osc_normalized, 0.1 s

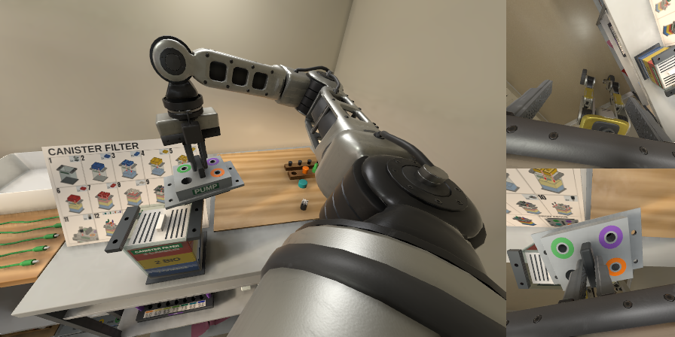R 383 -255 268, 0 0 -100, -50 -87 0, 14. L 362 178 417, 0 0 -100, 0 -100 0, 110. Base. Head -54 38. Camera 91 -70 505, 46 -64 -61, -81 -59 0

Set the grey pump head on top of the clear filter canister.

[-0.021, 0.140, -0.012, -0.002, -0.006, -0.093, 1.00, 0.000, 0.000, 0.000, 0.000, 0.000, 0.000, -1.00, 0.000, 0.000, 0.000, 0.000, 0.000]
